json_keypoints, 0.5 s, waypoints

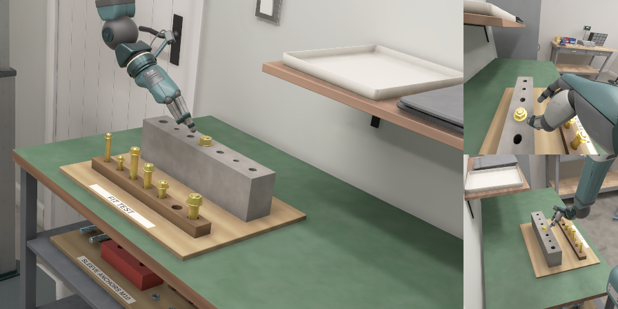R 673 140 157, 29 50 -81, 89 -45 4, 21, tips 16 21 124, 16 73 125, 7 43 71. Base. Camera 1711 -802 657, -64 67 -37, 69 72 11
{"arm": {"points": [638.2, 79.8, 254.7, 654.5, 149.4, 156.1, 691.4, 130.8, 157.8], "thumb": [15.9, 21.4, 124.4], "index": [15.7, 72.5, 125.3], "middle": [6.6, 42.9, 70.6]}, "base": [0.0, 0.0, 0.000]}

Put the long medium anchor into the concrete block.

{"arm": {"points": [596.3, -10.6, 243.1, 618.5, 55.3, 143.2, 652.2, 31.4, 143.5], "thumb": [15.2, 21.5, 124.4], "index": [14.7, 71.8, 125.3], "middle": [6.6, 43.9, 73.9]}, "base": [-0.2, 0.0, 0.000]}
